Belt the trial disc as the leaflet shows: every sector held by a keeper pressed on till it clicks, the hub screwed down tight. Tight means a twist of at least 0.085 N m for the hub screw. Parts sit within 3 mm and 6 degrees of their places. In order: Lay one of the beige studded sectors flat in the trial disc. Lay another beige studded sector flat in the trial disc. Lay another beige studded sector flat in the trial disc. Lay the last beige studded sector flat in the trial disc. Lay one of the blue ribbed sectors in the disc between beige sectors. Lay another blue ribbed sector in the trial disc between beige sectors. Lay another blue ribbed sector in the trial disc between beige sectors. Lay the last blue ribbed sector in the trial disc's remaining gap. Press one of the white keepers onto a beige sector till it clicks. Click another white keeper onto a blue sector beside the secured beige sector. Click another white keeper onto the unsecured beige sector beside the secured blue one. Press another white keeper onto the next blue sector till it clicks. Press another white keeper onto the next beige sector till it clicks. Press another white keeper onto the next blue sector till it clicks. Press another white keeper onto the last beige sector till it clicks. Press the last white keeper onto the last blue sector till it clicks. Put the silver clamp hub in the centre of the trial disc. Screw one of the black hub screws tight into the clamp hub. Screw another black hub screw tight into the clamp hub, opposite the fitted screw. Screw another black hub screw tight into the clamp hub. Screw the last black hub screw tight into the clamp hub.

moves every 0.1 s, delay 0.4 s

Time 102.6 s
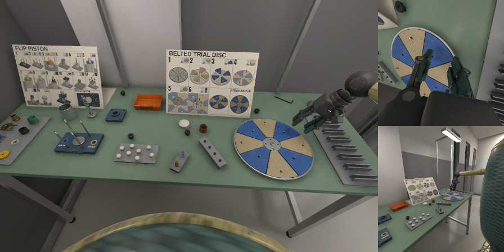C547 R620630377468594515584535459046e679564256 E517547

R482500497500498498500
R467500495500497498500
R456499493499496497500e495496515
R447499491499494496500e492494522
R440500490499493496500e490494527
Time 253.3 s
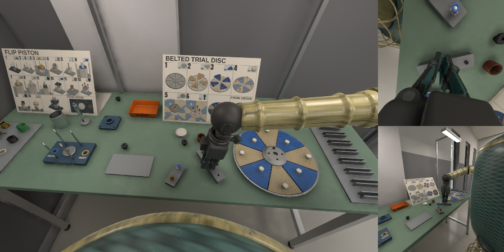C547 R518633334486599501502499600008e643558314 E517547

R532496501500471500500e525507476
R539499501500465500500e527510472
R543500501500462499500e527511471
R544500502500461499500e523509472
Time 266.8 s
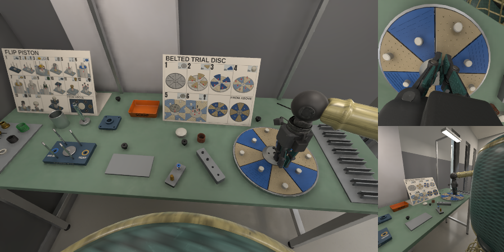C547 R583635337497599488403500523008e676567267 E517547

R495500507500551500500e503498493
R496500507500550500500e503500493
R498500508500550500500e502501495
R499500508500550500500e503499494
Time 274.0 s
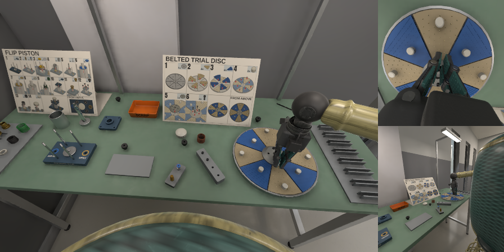C547 R582635337494599489413500549008e676567266 E517547

R498500508500550500500e502499495
R499500508501549500500e502498494
R500500508501550500500e502499494
R502500508500550500500e501500497
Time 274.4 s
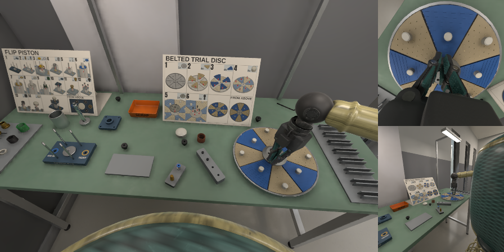C547 R580635340488599496472500596008e677568264 E517547

R503500507500550500500e501499498
R504500506500550500500e499498501
R505500505500550500500e500497500
R506500504500550500500e499498502
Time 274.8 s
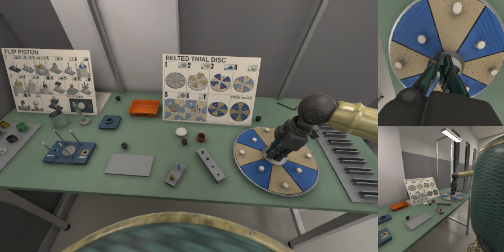C547 R580635343488599506544500590008e678566262 E517547

R507500503500550500500e499499502
R507500501500550500500e498498504
R507500500500550500500e498499505
R506500499500549500500e498499506
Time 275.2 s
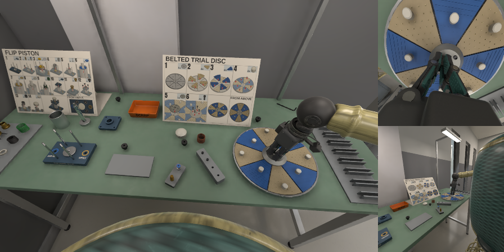C547 R583635345495599513593500536008e678566262 E517547

R506500497500550500500e497500507
R505500496499551500500e497500508
R504500495499551500500e497500508
R503500494500550500500e497501507
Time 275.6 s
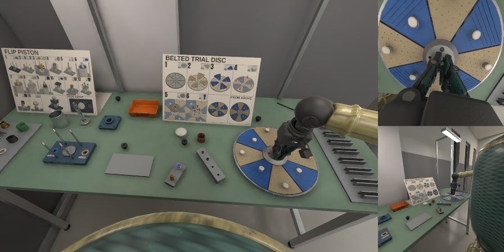C547 R586635345504599513593501464008e677565264 E517547

R502500494500544500500e498501505
R501500495500535500500e498499504
R500500497500520500500e498500503
hold
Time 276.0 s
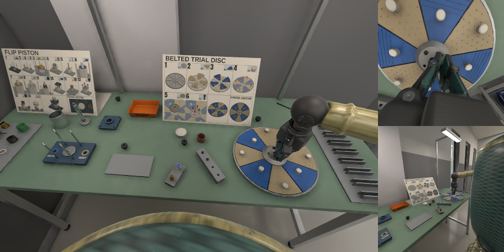C547 R588635343511599507544501410008e676566266 E517547

hold
hold
R499499501500499500514
R499498501500495500508
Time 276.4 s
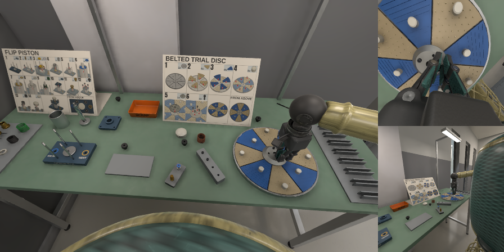C547 R589636342513599503512501401008e676566267 E517547

R499498503500484500500
R498499504500471500500e501500497
R497500506500459500500e502503496
R496500506500452500500e502502495
R494500505500450500500e503498493
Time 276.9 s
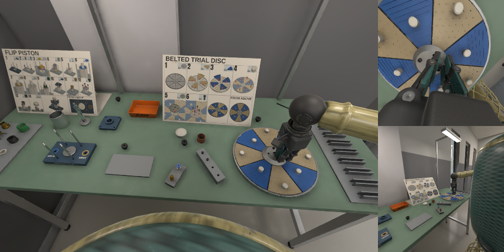C547 R589635342513599503518501402018e676565267 E517547

R493501504500450500500e503501493
R493499503500450500500e503502493
R492499502501450500500e503502493
R492500501500450500500e503500494
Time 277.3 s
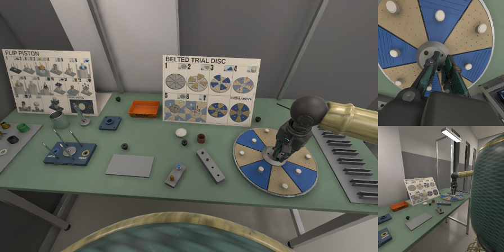C547 R587636345509599510572500431016e676566265 E517547

R492500499500450500500e502501495
R492500498500450501500e501503496
R493500496500450501500e501501496
R494500495500450500500e501501498
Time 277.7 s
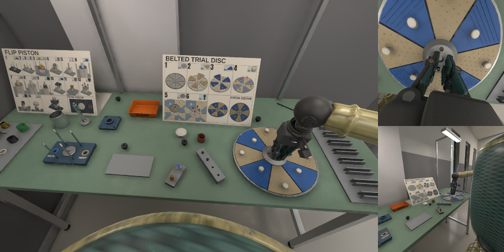C547 R584635346500599514600500498016e677566263 E517547

R495500494500450500500e500502500
R495500494500450500500e501501500
R497500493500450500500e499503503
R499499493500451500500e499500503
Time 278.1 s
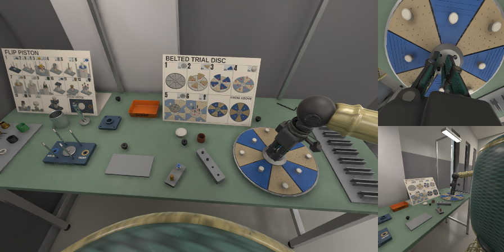C547 R581635345491599510575500566016e678566262 E517547

R499500493500450500500e500500503
R501501492500450500500e498502505
R502499493500450500500e497501507
R504500494500449500500e498500506
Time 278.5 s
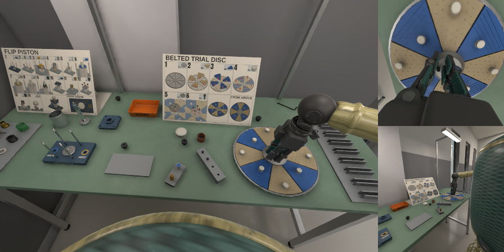C547 R580635342487599502510500600016e678567263 E517547

R505500495500448500500e498500506
R506500496500448500500e497500507
R507500497500448500500e497499507
R508500498500448500500e497500506
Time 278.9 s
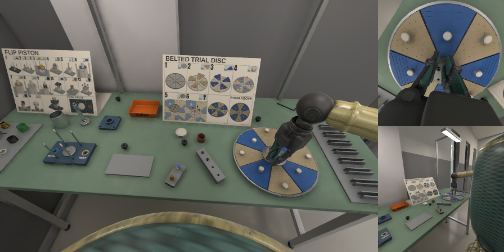C547 R581635339489599493440499580016e677568265 E517547

R508500500500446500500e498500505
R507500501500448499500e498499505
R506499502500455499500e498497504
R503500502500467500500e500499501
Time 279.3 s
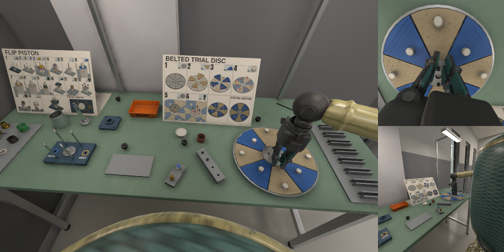C547 R584636337498599488401500516016e676568267 E517547

R501500501500482500500
R500500500
hold
hold
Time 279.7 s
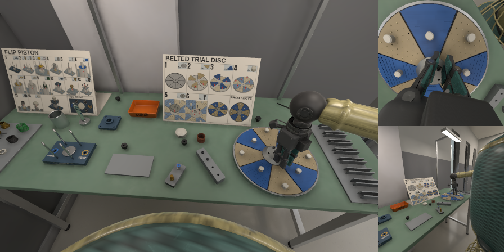C547 R587635337507599490415501448016e676566268 E517547

R500499500500501500484
R499499500500505500500
R498500499500516500500
R496500498500529500500e501501498
